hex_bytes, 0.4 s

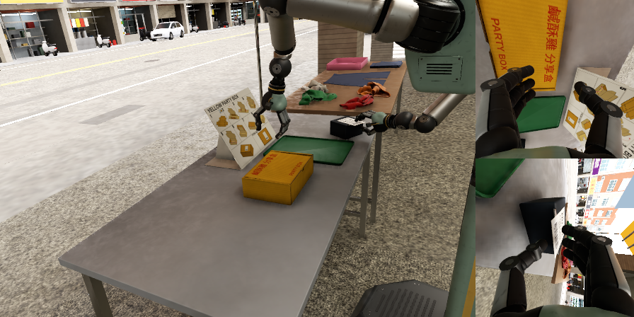R 548 534 1558, -47 27 84, -14 -96 23, 24, tips 0 -22 145, 23 20 147, 0 20 147, -23 21 147. L 81 407 1207, -21 98 8, -88 -22 42, 66, tips 0 42 145, 23 -41 146, 0 -41 147, -23 -41 147. Base. Camera 614, -4 39 92, 100 9 0

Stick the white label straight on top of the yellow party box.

7F481385F800800800EF38008378008007B97FF8007C88018007B88007F98047FD8008008007A7800800800800800800800800800800800800800800800
